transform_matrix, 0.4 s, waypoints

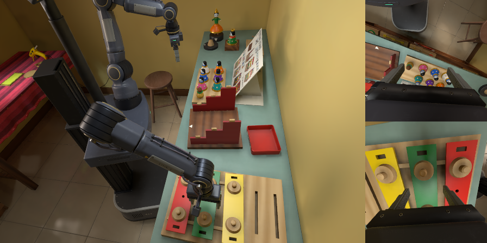R 388 -515 882, 0 0 -100, -94 34 0, 86. L 381 249 1082, 0 0 -100, 0 100 0, 110. Base. Camera 361 -833 1670, -1 69 -72, 99 -11 -12
right matrix: -0.335 -0.942 0.003 0.388 -0.942 0.335 0.001 -0.515 -0.002 -0.003 -1.000 0.882; gripper: 0.086
left matrix: -1.000 0.000 -0.002 0.381 0.000 1.000 -0.003 0.249 0.002 -0.003 -1.000 1.082; gripper: 0.110
base: 0.000 0.000 0.000

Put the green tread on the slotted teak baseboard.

right matrix: -0.343 -0.940 0.001 0.391 -0.940 0.343 0.002 -0.515 -0.002 0.000 -1.000 0.841
base: 0.000 0.000 0.001
